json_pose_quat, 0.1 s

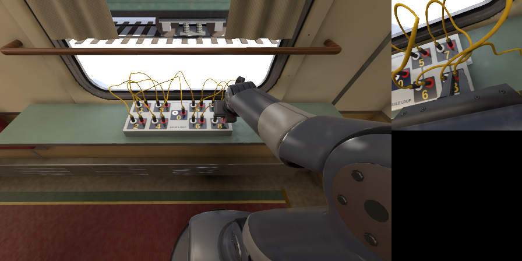R 473 37 82, 56 0 -83, 1 -100 0, 13. Base. Head 0 50. Camera 18 153 521, 65 0 -76, 0 -100 0
{"arm": {"position": [0.473, 0.037, 0.082], "rotation": [0.000, -0.955, -0.004, -0.295], "gripper": 0.013}, "base": [0.000, 0.000, 0.000], "head": [0.000, 0.865]}

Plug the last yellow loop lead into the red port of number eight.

{"arm": {"position": [0.472, 0.037, 0.071], "rotation": [0.000, -0.956, -0.004, -0.294], "gripper": 0.000}}
